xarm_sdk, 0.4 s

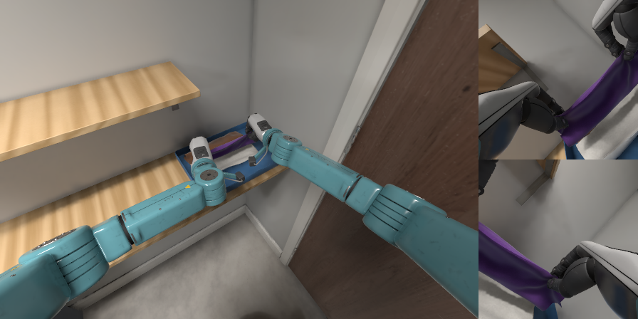R 702 -113 116, 59 16 -79, 77 20 61, 0, tips 17 35 124, 22 47 125, 7 45 124. L 622 59 110, 59 16 -79, -76 -20 -61, 0, tips 15 -38 125, 21 -51 126, 2 -48 125. Base. Camera 124 -9 613, 67 -8 -74, -12 -99 0
right.set_servo_cartesian([702.0, -112.7, 115.9, 142.4, -0.2, 105.0])
right.set_gripper_position(0)
right.move_thumb(16.5, 34.7, 124.0)
right.move_index(21.8, 46.8, 124.5)
right.move_middle(6.9, 44.5, 124.1)
left.set_servo_cartesian([621.5, 59.2, 110.3, -142.1, 0.2, -75.0])
left.set_gripper_position(0)
left.move_thumb(14.9, -37.9, 125.3)
left.move_index(21.1, -51.0, 125.9)
left.move_middle(2.0, -47.9, 125.3)
base.move(0.0, 0.0, 0.0)

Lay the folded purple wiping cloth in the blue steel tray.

right.set_servo_cartesian([719.6, -112.1, 100.0, 146.0, -0.1, 104.9])
right.move_thumb(18.1, 60.6, 113.0)
right.move_index(18.4, 30.6, 116.4)
right.move_middle(5.3, 38.6, 120.9)
left.set_servo_cartesian([639.3, 60.9, 94.9, -145.7, 0.1, -75.1])
left.move_thumb(18.8, -67.2, 112.5)
left.move_index(19.0, -29.8, 116.4)
left.move_middle(4.4, -39.3, 120.4)
